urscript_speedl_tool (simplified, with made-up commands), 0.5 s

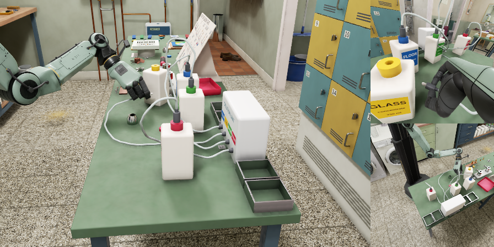R -153 464 1157, 41 89 21, 53 -4 -85, 5, tips 22 39 128, 24 71 131, 8 55 75, -14 52 67. Camera 516, 0 45 90, 100 0 0

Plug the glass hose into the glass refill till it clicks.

speedl(in_tool([0.055, 0.000, -0.142, -0.07, -0.36, -0.57]), a=5)
rq_move(255)
set_thumb([0.003, 0.019, -0.009])
set_index([0.004, -0.016, -0.011])
set_middle([0.000, 0.000, 0.000])
set_ring([0.000, 0.000, 0.002])
